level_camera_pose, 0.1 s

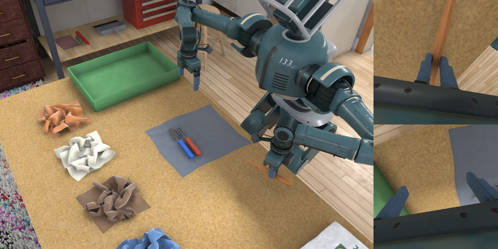R 13 870 1189, 0 100 0, 51 0 -86, 110. L 304 942 758, 0 100 0, 63 0 78, 17. Base. Camera 999, 0 69 73, 100 -1 0
R503718547500600500551500414110 L576736439500600500563500578017 B500500500

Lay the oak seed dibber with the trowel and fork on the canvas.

L569733444500600501566499575011
